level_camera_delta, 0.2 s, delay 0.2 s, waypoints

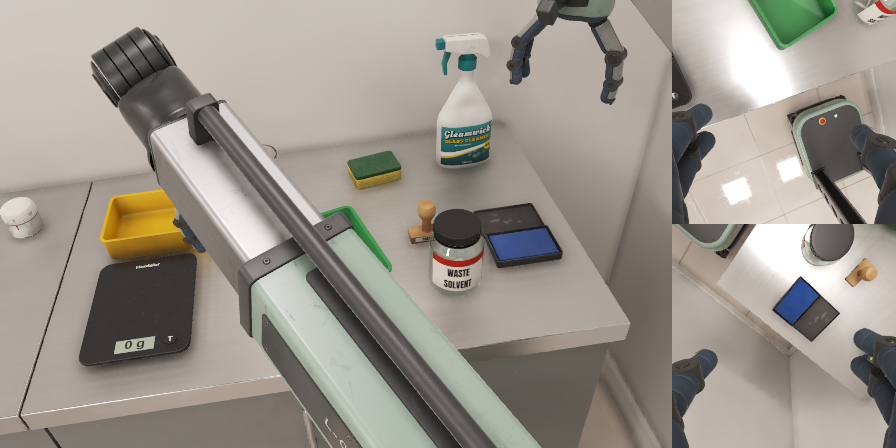R 262 409 742, 0 100 0, -77 0 64, 103, tips 0 -60 147, 12 60 148, -12 60 148. L -152 478 558, 21 96 16, 95 -17 -25, 105, tips 0 61 148, 12 -62 149, -12 -62 149. Camera 742, -6 65 76, 100 9 0

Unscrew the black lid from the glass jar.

R462545491501595500506t500496499i500503500m500503500 L592551543536534475515t500508498i500494498m500494498
